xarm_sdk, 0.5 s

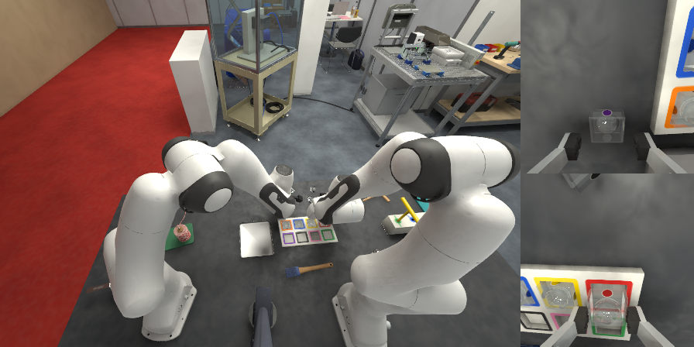R 392 -282 860, -8 6 -99, 15 -99 -7, 39. L 454 -62 855, 0 0 -100, -100 -8 0, 56. Camera -82 4 1730, 65 4 -76, 6 -100 0
right.set_servo_cartesian([392.0, -281.9, 859.7, -176.1, 4.3, 8.8])
right.set_gripper_position(414)
left.set_servo_cartesian([454.2, -61.6, 854.6, -180.0, -0.1, -85.6])
left.set_gripper_position(598)

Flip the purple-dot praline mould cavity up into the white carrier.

right.set_servo_cartesian([393.9, -283.4, 851.8, -177.7, 2.6, 8.7])
right.set_gripper_position(0)
left.set_servo_cartesian([454.0, -61.7, 835.5, -179.9, -0.2, -86.1])
left.set_gripper_position(173)
